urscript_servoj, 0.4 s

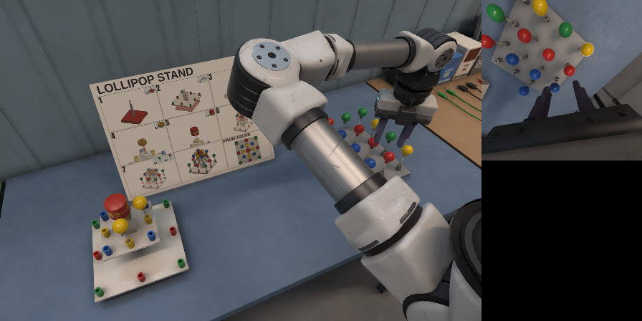R joints -7 109 90 115 73 83 -53, 514 -347 147, 0 0 -100, -81 -59 0, 43. Torso joints 613. Base. Camera 299 259 636, 56 -42 -72, -61 -79 -2
servoj([-0.1176, 1.8940, 1.5725, 1.9985, 1.2781, 1.4403, -0.9230])
rq_move(156)
set_torso([0.613])
set_base([0.000, 0.000, 0.0000])

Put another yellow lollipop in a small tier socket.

servoj([0.1297, 1.8628, 1.6664, 1.8331, 1.3188, 1.4043, -1.0627])
set_base([0.000, 0.000, -0.0001])
